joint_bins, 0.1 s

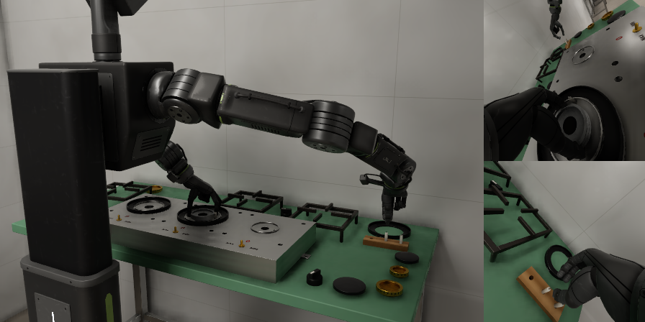R joints 45 77 -69 64 120 -34 -45, 486 -577 84, 0 0 -100, 98 18 0, 18, tips 13 24 104, 20 55 105, 5 55 105, -8 34 55, -18 33 50. L joints 68 18 -111 123 21 -65 73, 318 -78 75, 0 0 -100, -64 77 0, 65, tips 12 2 105, 20 -75 106, 5 -76 105, -9 -36 47, -18 -35 43. Torso joints 781. Base. Camera -738 -784 521, 86 47 -22, 48 -88 -1

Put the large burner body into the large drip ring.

128 128 128 128 128 128 128 59 128 128 128 128 128 128 128 128 128 128 128 128 128 128 128 128 128 128 129 128 128 128 212 128 145 127 129 119 128 128 119 129 128 128 128 128 128 128 128 128 128 128
